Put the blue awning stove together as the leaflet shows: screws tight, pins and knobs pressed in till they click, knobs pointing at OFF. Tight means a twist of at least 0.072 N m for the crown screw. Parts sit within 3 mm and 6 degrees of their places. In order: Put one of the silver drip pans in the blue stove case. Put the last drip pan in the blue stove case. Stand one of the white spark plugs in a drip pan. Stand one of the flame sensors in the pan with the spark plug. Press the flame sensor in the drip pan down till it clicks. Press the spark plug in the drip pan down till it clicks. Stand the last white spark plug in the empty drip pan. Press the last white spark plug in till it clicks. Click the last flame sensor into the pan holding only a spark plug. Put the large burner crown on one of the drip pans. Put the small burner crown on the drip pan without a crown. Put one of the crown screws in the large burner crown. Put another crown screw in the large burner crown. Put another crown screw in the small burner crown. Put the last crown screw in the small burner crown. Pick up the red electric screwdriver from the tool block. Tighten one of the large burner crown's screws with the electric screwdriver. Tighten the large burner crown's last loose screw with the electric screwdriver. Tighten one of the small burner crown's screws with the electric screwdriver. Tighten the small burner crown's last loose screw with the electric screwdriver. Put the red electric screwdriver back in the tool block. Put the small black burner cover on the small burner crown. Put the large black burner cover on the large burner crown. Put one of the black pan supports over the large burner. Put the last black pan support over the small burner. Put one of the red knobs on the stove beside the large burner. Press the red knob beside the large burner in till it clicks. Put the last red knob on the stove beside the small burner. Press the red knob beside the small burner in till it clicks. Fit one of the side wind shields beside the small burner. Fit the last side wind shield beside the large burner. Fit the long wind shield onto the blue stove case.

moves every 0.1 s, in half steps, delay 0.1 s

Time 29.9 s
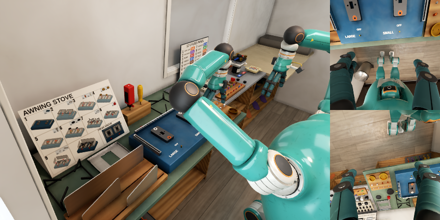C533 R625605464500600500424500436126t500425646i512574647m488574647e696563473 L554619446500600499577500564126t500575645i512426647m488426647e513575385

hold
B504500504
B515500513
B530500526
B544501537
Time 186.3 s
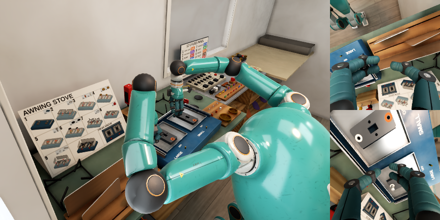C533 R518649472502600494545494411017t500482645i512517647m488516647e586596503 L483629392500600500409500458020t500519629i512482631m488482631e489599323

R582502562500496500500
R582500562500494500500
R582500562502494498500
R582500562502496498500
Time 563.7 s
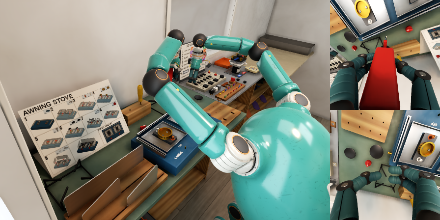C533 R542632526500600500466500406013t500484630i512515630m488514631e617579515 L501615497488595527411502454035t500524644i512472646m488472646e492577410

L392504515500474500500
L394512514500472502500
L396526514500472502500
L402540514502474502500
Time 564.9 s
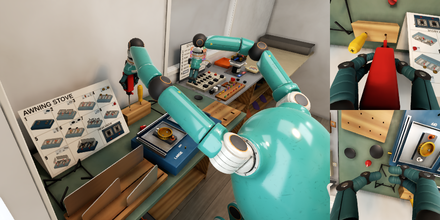C533 R542632526500600500466500406013t500484630i512515630m488514631e617579515 L454628503478595520437502422035t500524644i512472646m488472646e496590424

hold
hold
L502510500
L504522502500500498500
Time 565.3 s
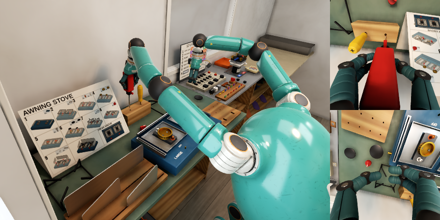C533 R542632526500600500466500406013t500484630i512515630m488514631e617579515 L454628504477595520437502422035t500524644i512472646m488472646e496590424

L502526500
L502520500
hold
L502502500
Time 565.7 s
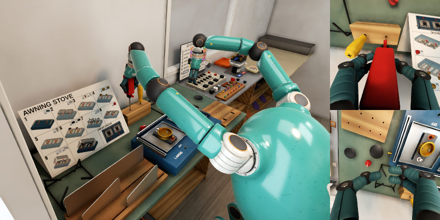C533 R542632526500600500466500406013t500484630i512515630m488514631e617579515 L455634504478596520437502422035t500524644i512472646m488472646e493592423

hold
hold
L500516500
L500532500
L500542498
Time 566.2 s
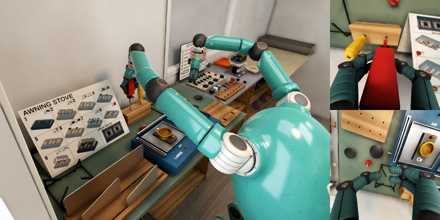C533 R542632526500600500466500406013t500484630i512515630m488514631e617579515 L455635504478596520437502422035t500524644i512472646m488472646e493592423

L500542498
L500540500
L502532500
L502518500
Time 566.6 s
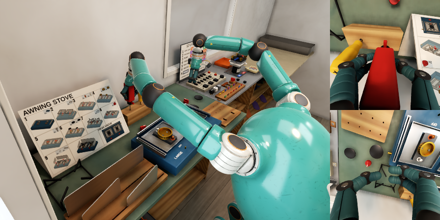C533 R542632526500600500466500406013t500484630i512515630m488514631e617579515 L455645504478596520437502422035t500524644i512472646m488472646e490596421

L500504500
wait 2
Lt500481494i500516496m500516496
Lt500499500i500501500m500501500
Lt500501500i500499500m500499500
Lt500502500i500497500m500497500
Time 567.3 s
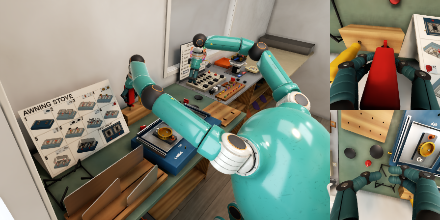C533 R542632526500600500466500406013t500484630i512515630m488514631e617579515 L455648504478596520437502422038t500526645i512471647m488471647e489597420

Lt500503500i500497500m500497500
Lt500509500i500492500m500492500
Lt500514500i500491500m500491500
Lt500511501i500493500m500493500
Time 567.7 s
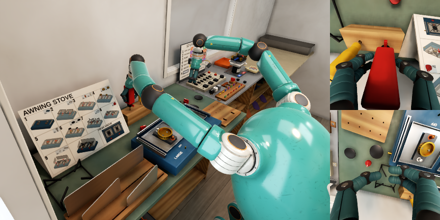C533 R542632526500600500466500406013t500484630i512515630m488514631e617579515 L455647504478595520437502422049t500532645i512466647m488466647e489597420

hold
L500502500
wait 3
Rt500498502i500502502m500502502
Rt500486512i500514512m500515512
